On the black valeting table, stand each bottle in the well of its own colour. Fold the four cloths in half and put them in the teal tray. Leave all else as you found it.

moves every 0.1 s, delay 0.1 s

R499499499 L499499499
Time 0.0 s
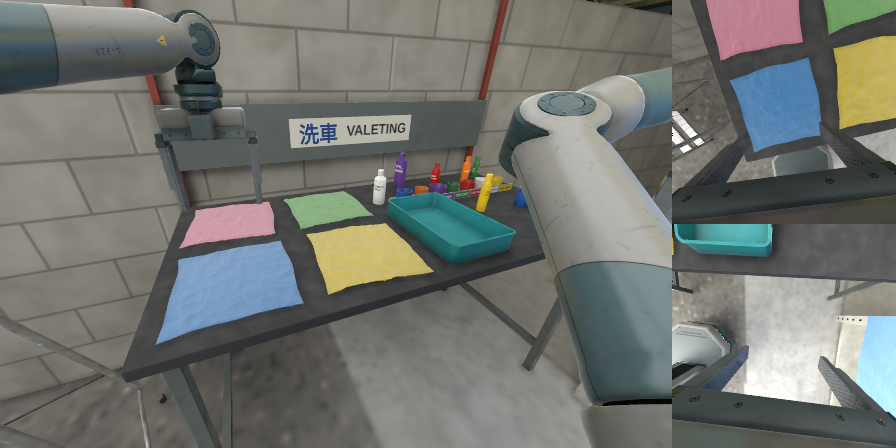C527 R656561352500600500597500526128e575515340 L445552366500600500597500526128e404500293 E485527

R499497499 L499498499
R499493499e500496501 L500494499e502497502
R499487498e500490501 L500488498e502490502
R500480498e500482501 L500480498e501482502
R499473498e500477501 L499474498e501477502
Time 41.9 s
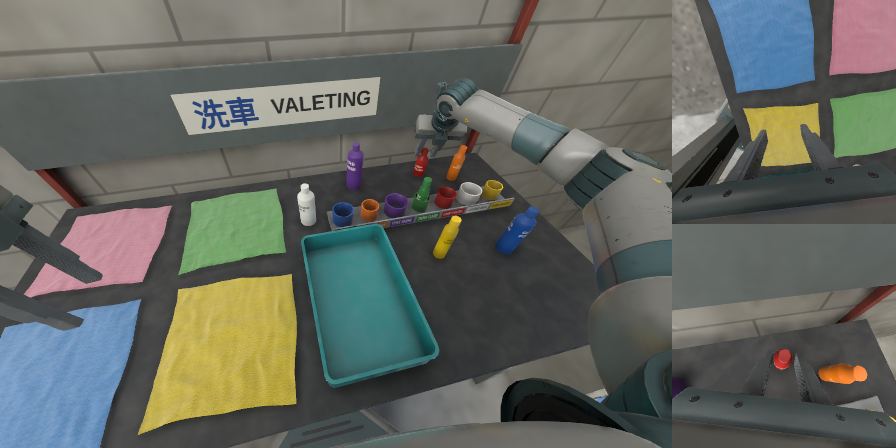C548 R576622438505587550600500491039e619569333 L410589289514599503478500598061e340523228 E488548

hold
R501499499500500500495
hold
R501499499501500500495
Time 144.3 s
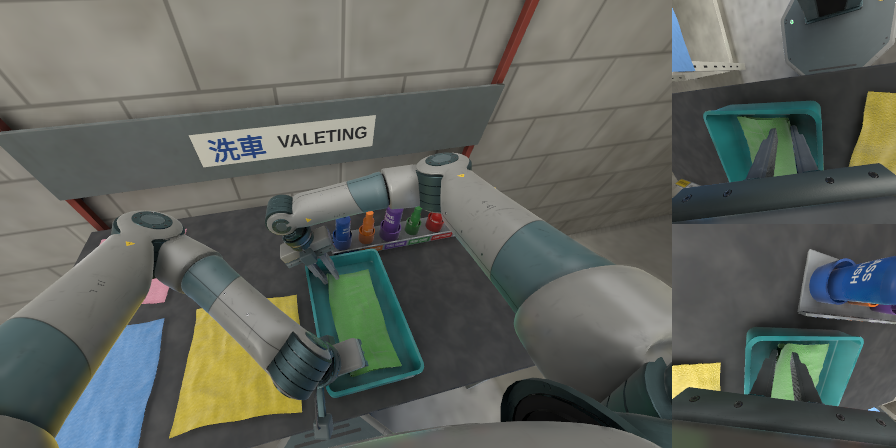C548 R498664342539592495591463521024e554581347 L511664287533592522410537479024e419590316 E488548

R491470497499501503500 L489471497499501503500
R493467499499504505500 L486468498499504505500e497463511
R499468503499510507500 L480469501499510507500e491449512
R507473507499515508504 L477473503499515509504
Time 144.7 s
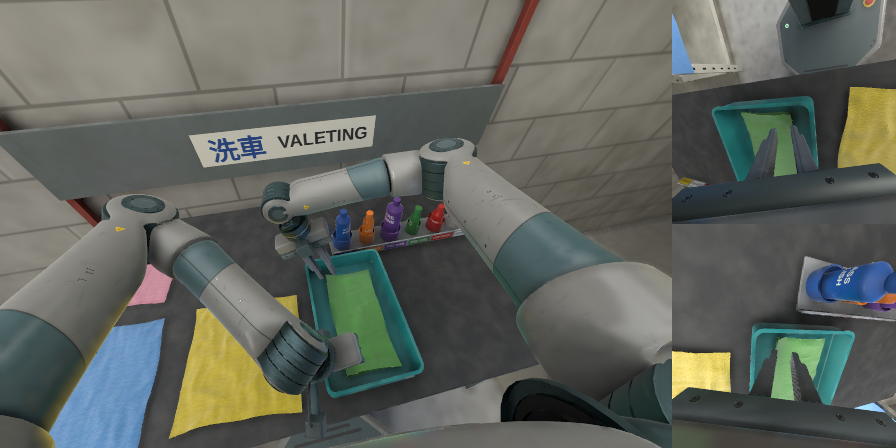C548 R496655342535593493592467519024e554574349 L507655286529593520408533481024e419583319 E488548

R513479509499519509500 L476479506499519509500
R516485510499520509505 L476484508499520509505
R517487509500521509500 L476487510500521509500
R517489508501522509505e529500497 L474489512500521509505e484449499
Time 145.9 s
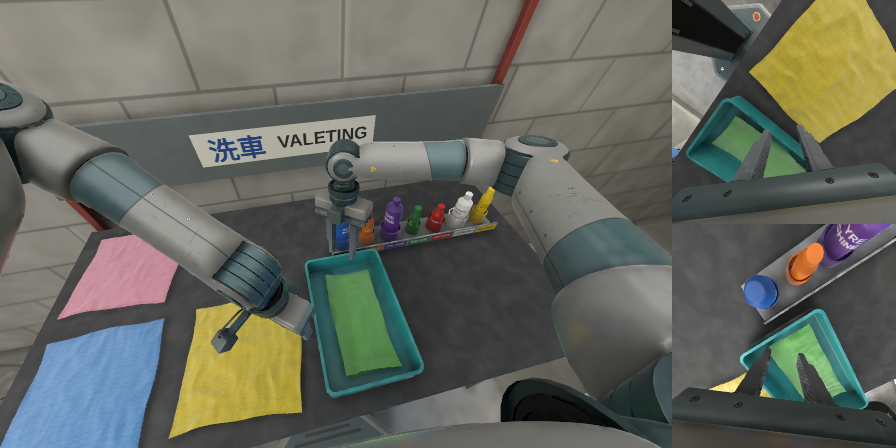C548 R506643350499599484587493452047e589570346 L479643300512599509412507548047e401538317 E488548

R490497503502523502500 L454498530502523503500e453485472
R487498503502522502500 L453498531502523502500e448497468
R484499503502522502500 L453499532502522502500e447506467
R481500503502520502500 L453500532502521502500e451511467
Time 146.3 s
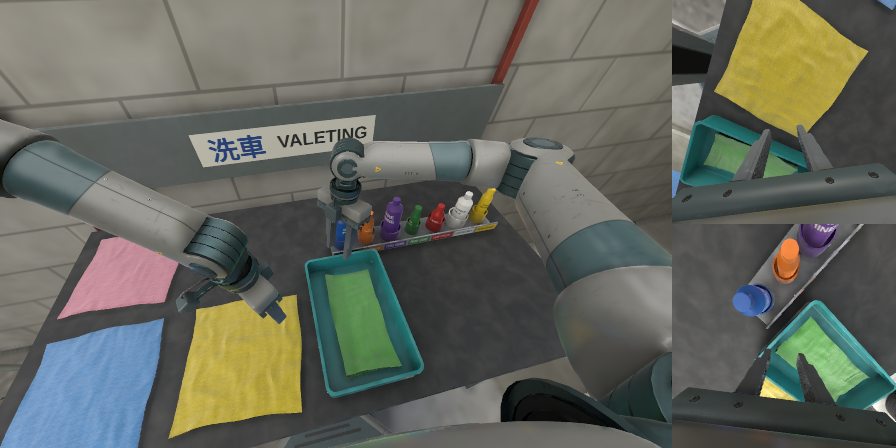C548 R503643351493599487572497431047e591571345 L464643310512599508427503569047e386531308 E488548

R479501504502519501500 L454501532502519502500e457512469
R477502506502517501500 L455502533502518501500e466510472
R474502508501516501500 L456503534502516501500
R471503511501514501500 L456504535501515501500e474508477
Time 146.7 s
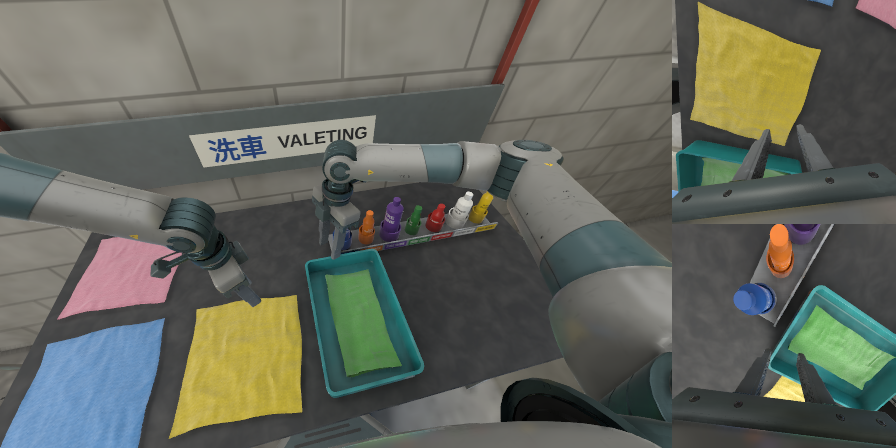C548 R497643353490599491558498418047e588573346 L451643320512599507442501581047e372535297 E488548

R468504514501512500500 L456504535501513501500e475515478
R467505517501511500500 L456505534501511501500
R465505519501509500500 L456505534501509500500
R464506519501508500500 L456506534501508500500
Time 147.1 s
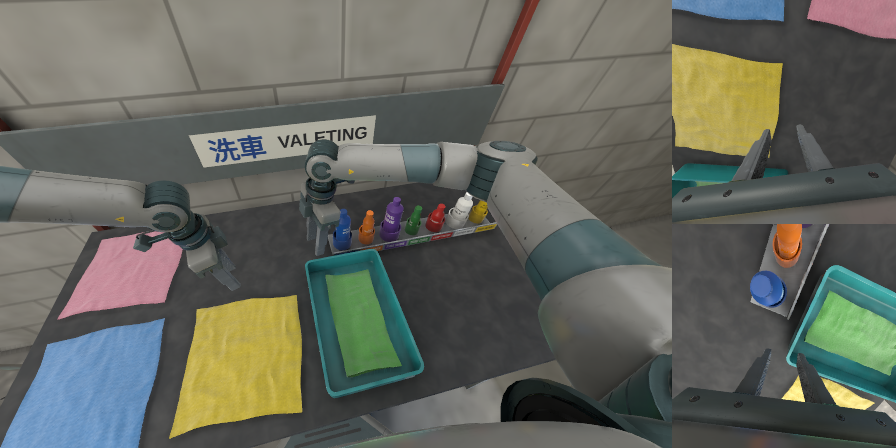C548 R486645358488599493544499410047e579574347 L435645333512599506456500590047e364538289 E488548

R464506520501508501500 L457505534500508500500
R464506520500508501500 L457506534500508501500
R463506520500508501500 L457506535501508501500
R463506520500508500500 L456506535501508501500
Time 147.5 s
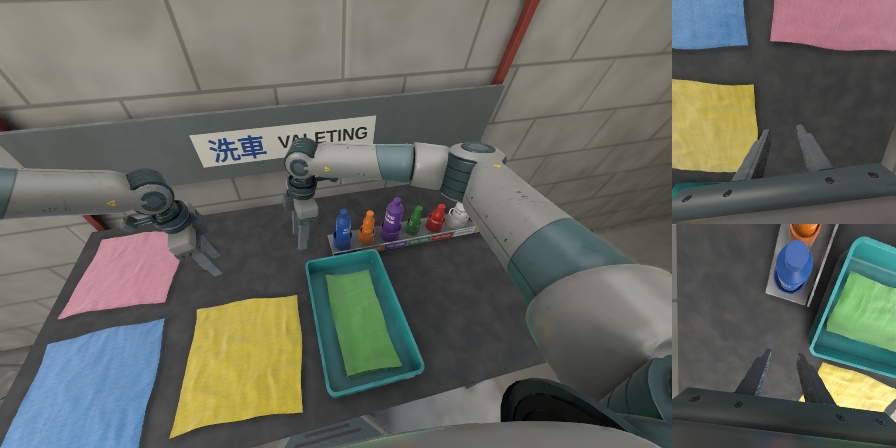C548 R474648365487599494536499407047e567576349 L421647344513599504464501593047e360542286 E488548

R463506520501508500500 L456506534501508500500
R463506519501508500500 L457505534501508500500
R464505519501508500500 L459505533501508500500e507512510
R466505518501507501500 L462505531500507501500e509511511
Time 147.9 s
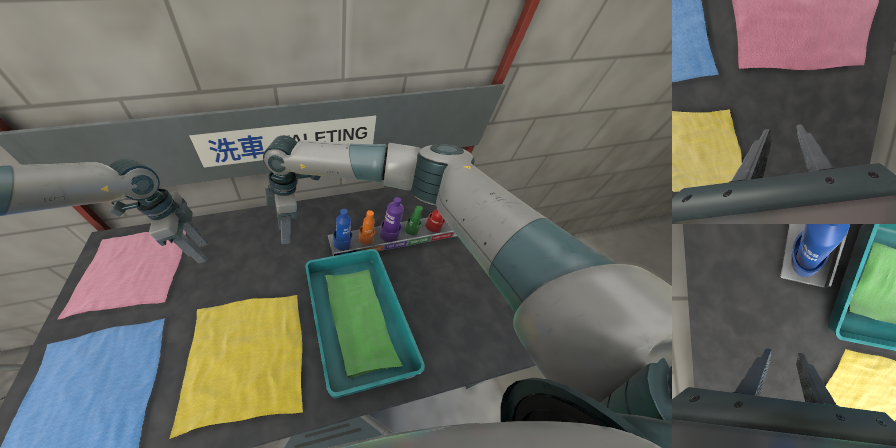C548 R461650371487599495527499404047e553577348 L406650355514599503473501596047e359546285 E488548

R470504516501507501500 L466504529501506501500
R474504514501506501500 L471503525501505501500
R478503511501505500500 L476502520501505501500
R483502509 L481501516
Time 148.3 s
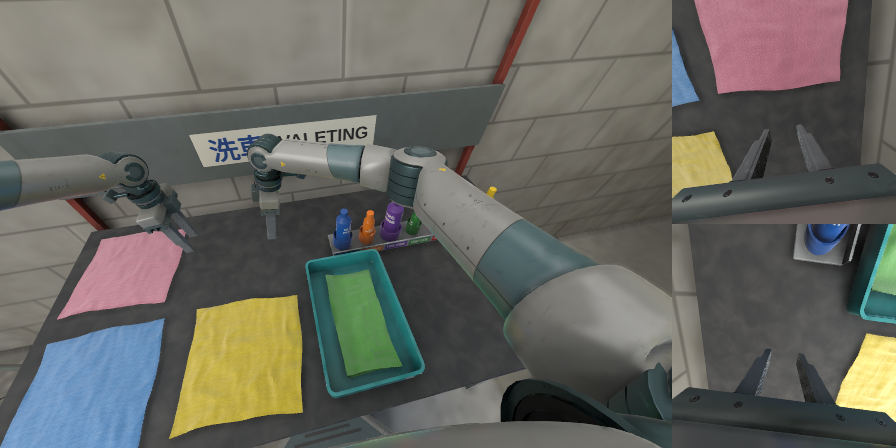C548 R452651376487599496520499402047e541577346 L396651364514599502479501598047e362549288 E488548

R488501506501502500500 L487501511500503500500
R493500503 L492500507
hold
hold
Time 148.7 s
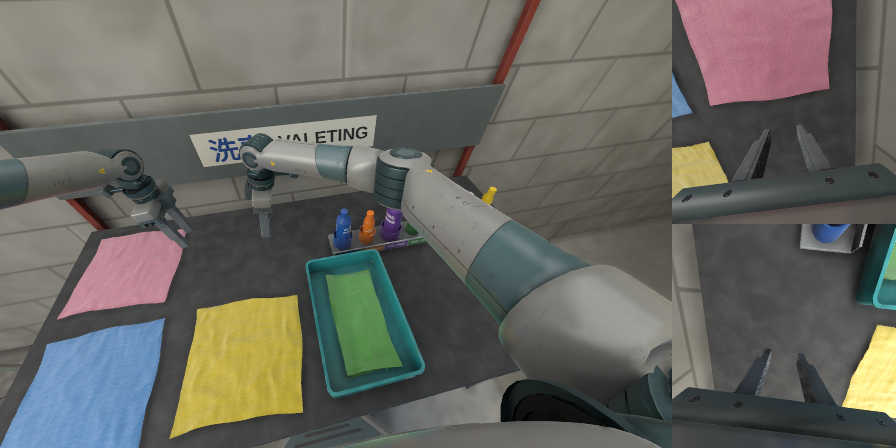C548 R447652379487599497517499402047e534577345 L390652369514599502483501599047e364551290 E488548

L501499499
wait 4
R502499499 L502498499
hold
L502498499
R502499499
hold
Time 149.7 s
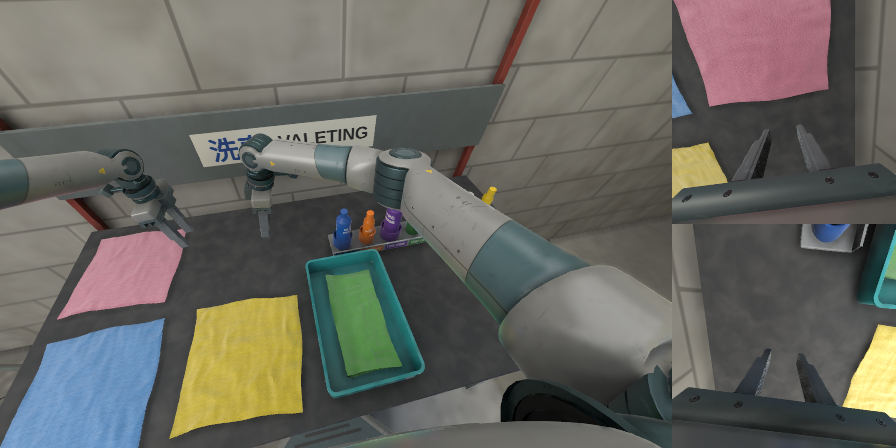C548 R447652379487599497517500402047e534577345 L390652369514599502483500599047e364552290 E488548

hold
B500502500
B500510500
B499521500
B498532499
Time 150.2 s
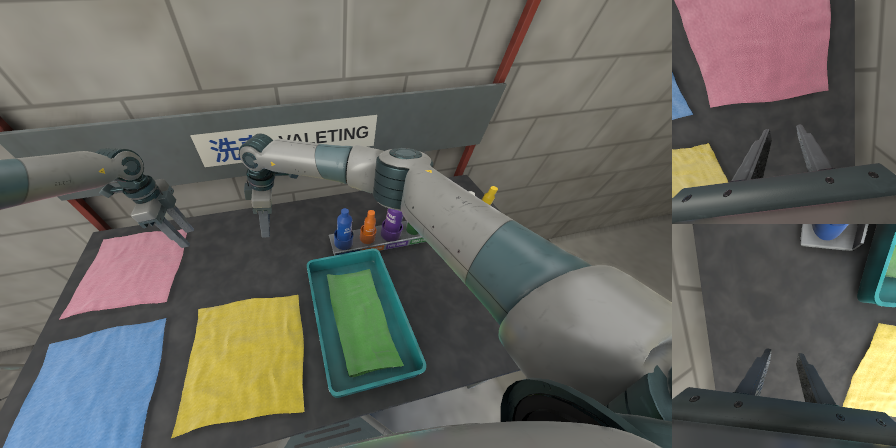C548 R446652378486599497517500402047e533577345 L390652369514599502483500599047e363552290 E488548

B498542499
B497551500
B497557500
B497561499
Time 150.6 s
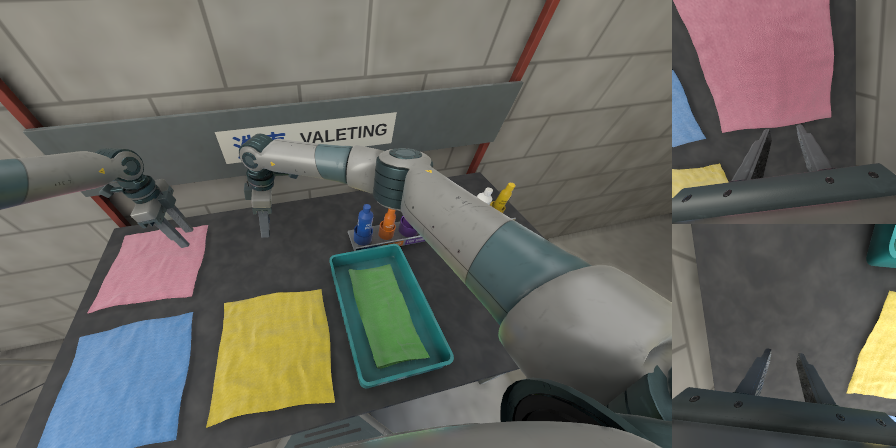C548 R447652378486599497517500402047e536577346 L390652369514599502483500599047e366551291 E488548

B497563499
B497564499
B497562500
B497559500
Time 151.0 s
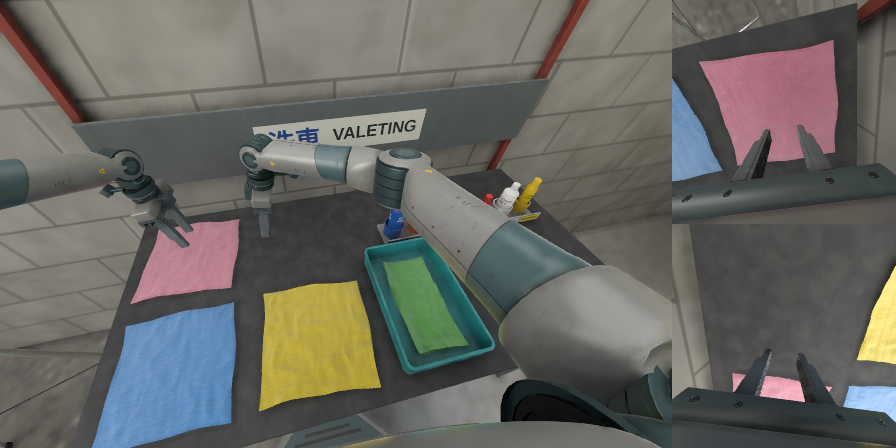C548 R447652379487599497517500402047e537577346 L390652369514599502483500599047e367552291 E488548

B497553500
L503498499500500501500 B498546499
B498537499
B499527500
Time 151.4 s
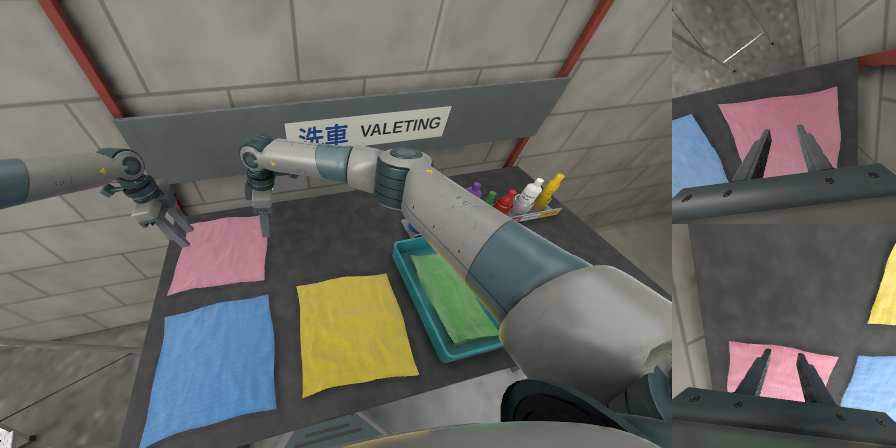C548 R448652379487599497517500402047e537577346 L391652369514599502483500599047e367551291 E488548

B499516500
hold
hold
hold
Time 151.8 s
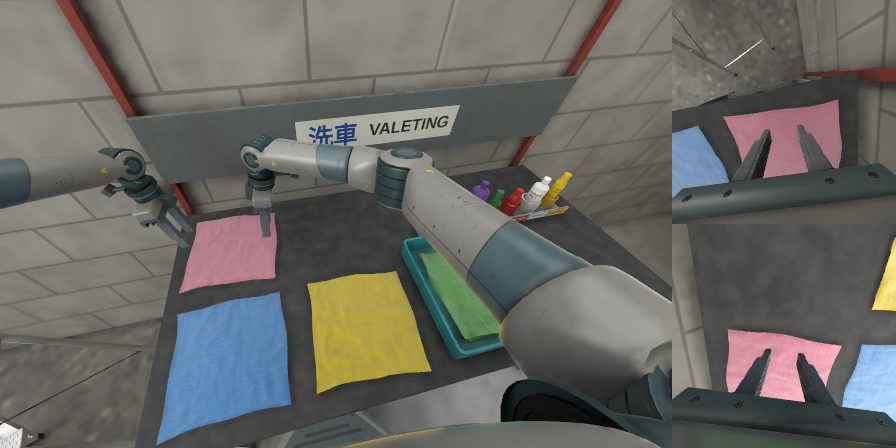C548 R448652379487599497517500402047e535577345 L391652369514599502483500599047e365551291 E488548

hold
hold
hold
hold
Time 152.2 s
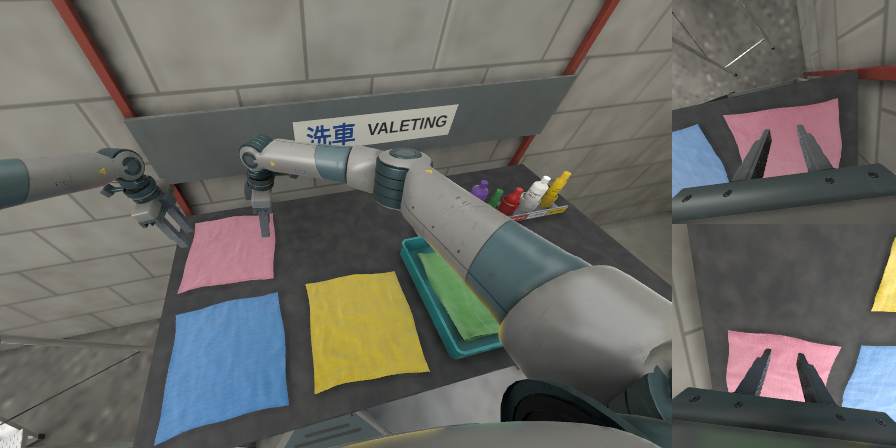C548 R447652379487599497517500402047e534577345 L390652369514599502483500599047e364551290 E488548

hold
hold
hold
hold
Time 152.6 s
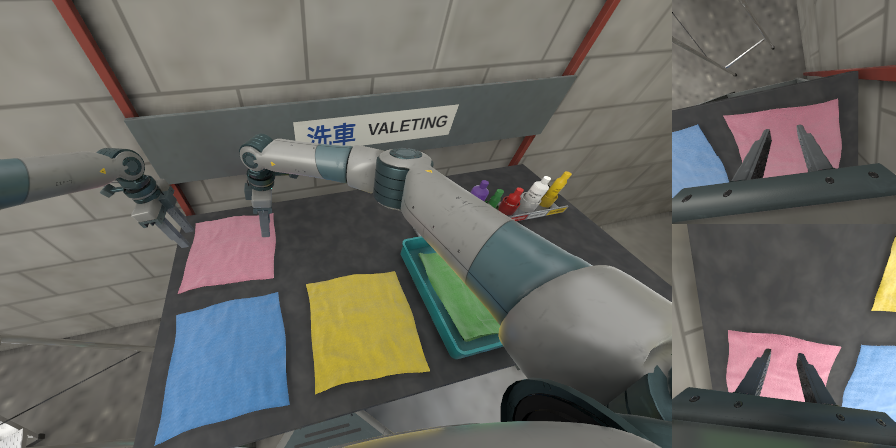C548 R447652379487599497517500402047e534577345 L391652369514599502483500599047e364551290 E488548

R501502499 L501502499
R501506499 L501506499
R501512498 L501512498
R500518498 L500518498
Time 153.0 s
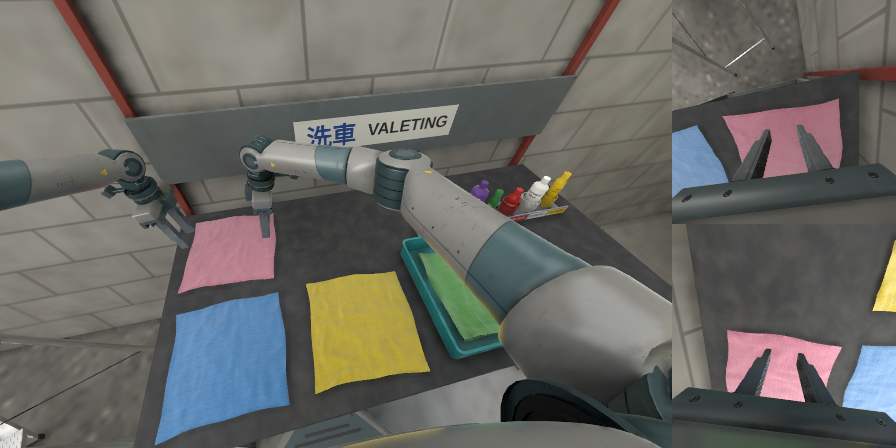C548 R447654379487599497517500402047e534577345 L391653369514599502483500599047e364552290 E488548

R500524498 L499524498
R499528498 L499528498
R499528498 L499529498
R500526498 L500526498
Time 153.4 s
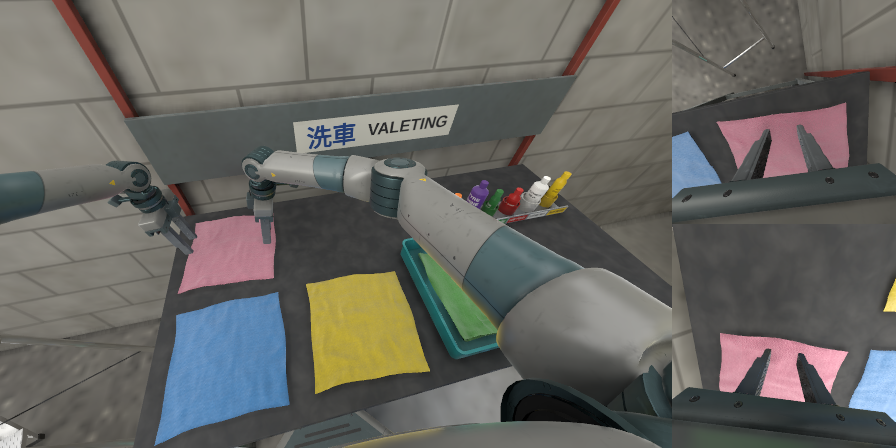C548 R447662378487599497517500402047e532581343 L390661368514599502483501599047e365556291 E488548

R500519498 L500520498
R501513499 L501513498
R501507498 L501507499
R501503499
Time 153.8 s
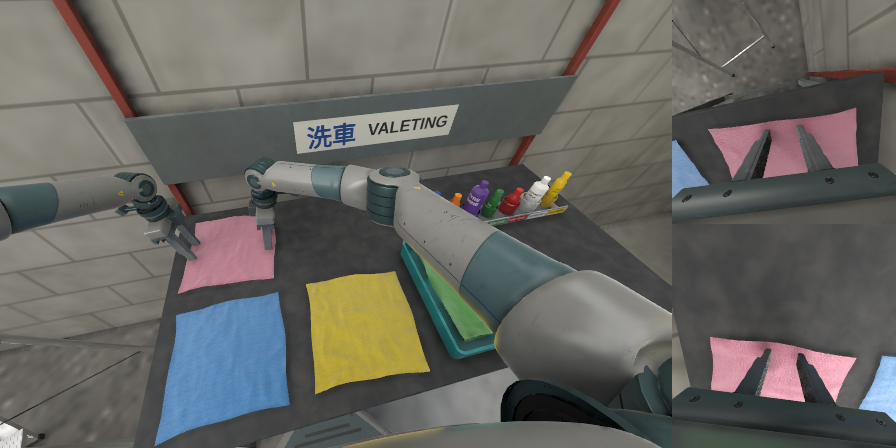C548 R446668378487599497517499402047e530585342 L390668368514599502483501599047e366561292 E488548

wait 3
R501499499 L501499499
R501500500 L501500500
R500502501 L501502501
R500503500 L501503501
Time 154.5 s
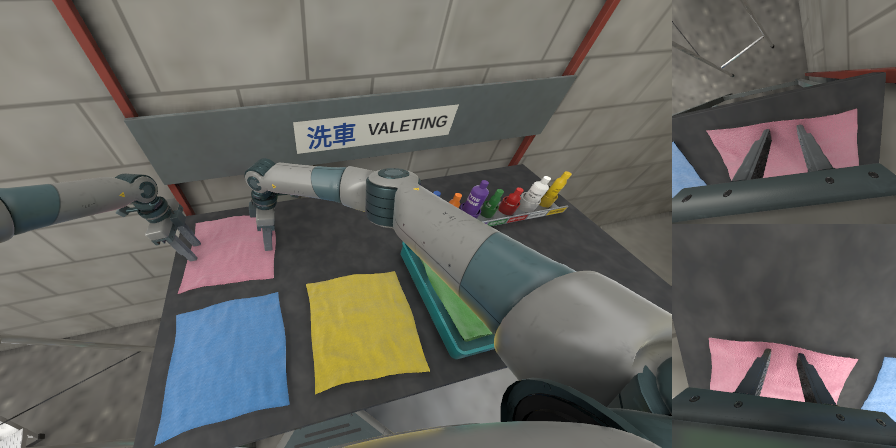C548 R446669378487599497517500402047e530585341 L390669368513599502483500599047e366562292 E488548

R500503500 L502503500
R501502499 L502503499
R501502499 L502503499
R501503499
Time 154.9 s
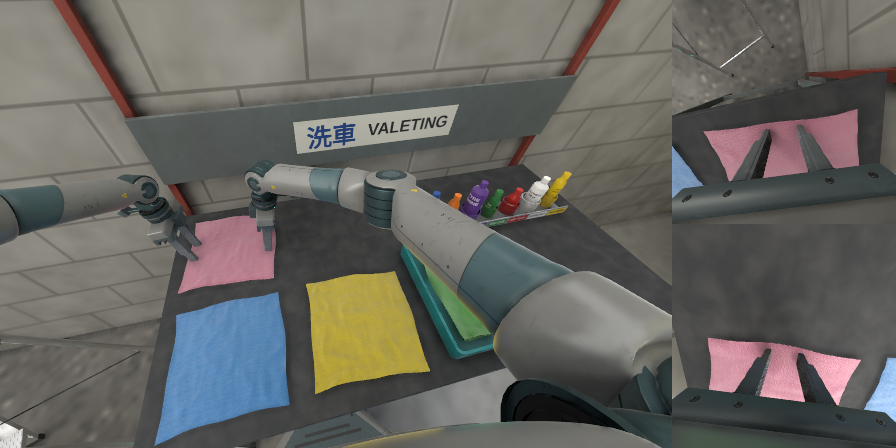C548 R446670379487599497517500402047e529586341 L390670369513599502483500599047e367563293 E488548

R501503499500500501494 L502503499500500500494
R501502499 L502502499
hold
R501502499500500500500
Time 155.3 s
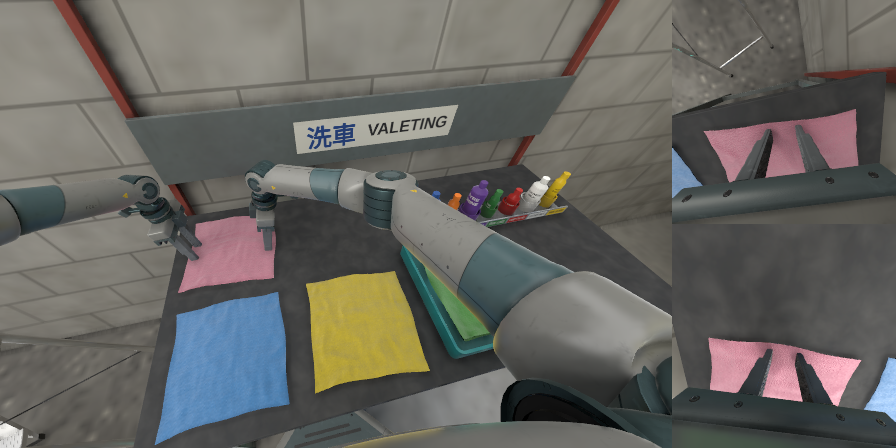C548 R446670379486599498517500402042e529586341 L390670369513599502483500599042e367563294 E488548

R502502499500500500493 L501502499500500499493
hold
hold
hold
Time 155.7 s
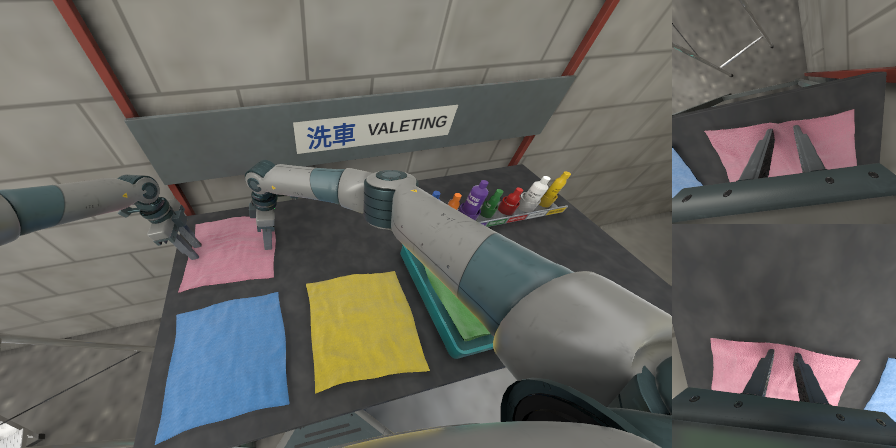C548 R446670379486599498517500402036e529586341 L390670369514599502483500599036e367563293 E488548

R502502499500500500494 L501502499500500500494
hold
hold
hold
R502503499500500500493 L501502498500500500493
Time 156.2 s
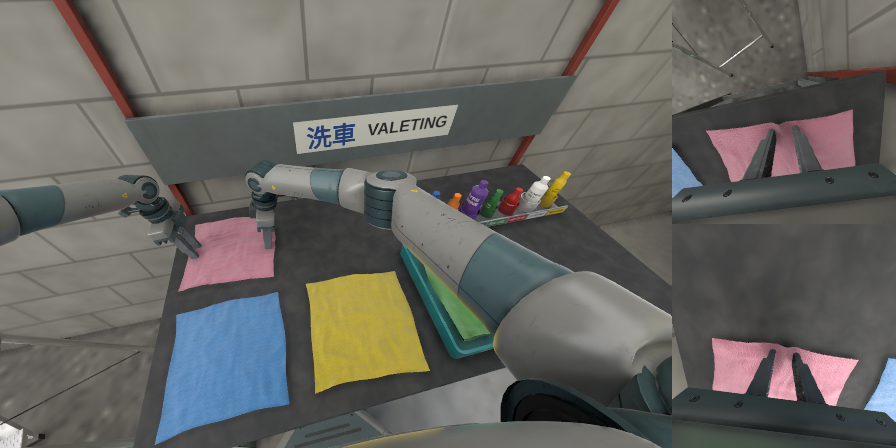C548 R446670379486599498518500402030e529586341 L390670369514599502483500599030e367563293 E488548

hold
R502502500
L501503498
R502502500500500500493 L501503498500499500494
